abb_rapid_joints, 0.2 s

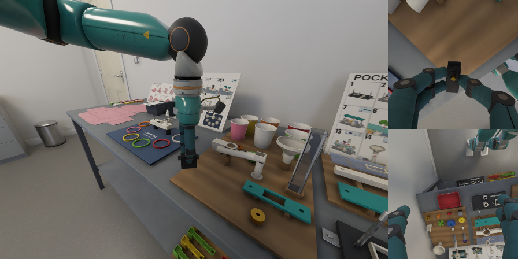R joints 99 103 -55 124 124 -106 -39, 285 -332 370, 0 0 -100, 0 100 0, 126, tips 0 -75 146, 12 74 147, -12 74 147. L joints 63 78 -64 126 -99 80 -64, 354 273 81, 0 1 -100, -60 -80 -1, 14, tips 0 16 145, 12 -15 146, -12 -16 146. Torso joints 481. Base. Head 46 24. Camera 173 66 270, 64 66 -41, 72 -70 0
T_ROB_R: MoveAbsJ [98.7,103.5,-54.5,124.3,124.4,-106.3,-38.9], vmax, fine, tool0;
T_ROB_R: g_MoveTo 126.1;
T_ROB_R: Set_thumb [0.0,-74.9,145.6];
T_ROB_R: Set_index [11.5,73.7,146.7];
T_ROB_R: Set_middle [-11.5,73.7,146.7];
T_ROB_L: MoveAbsJ [63.1,78.1,-64.0,125.9,-98.9,80.4,-64.3], vmax, fine, tool0;
T_ROB_L: g_MoveTo 13.9;
T_ROB_L: Set_thumb [0.0,15.5,144.8];
T_ROB_L: Set_index [11.5,-15.2,146.2];
T_ROB_L: Set_middle [-11.5,-15.7,146.1];
Set_torso [481.0];
Set_base [0.0,0.0,0.0];
Set_head [45.8,24.0];

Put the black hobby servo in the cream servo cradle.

T_ROB_R: Set_index [11.5,73.6,146.8];
T_ROB_R: Set_middle [-11.5,73.6,146.8];
T_ROB_L: MoveAbsJ [60.5,84.1,-62.2,125.3,-96.7,78.5,-55.7], vmax, fine, tool0;
T_ROB_L: g_MoveTo 0.0;
T_ROB_L: Set_thumb [0.0,-8.7,132.3];
T_ROB_L: Set_index [11.5,4.8,137.3];
T_ROB_L: Set_middle [-11.5,3.2,138.2];
Set_base [-0.2,-0.1,0.0];
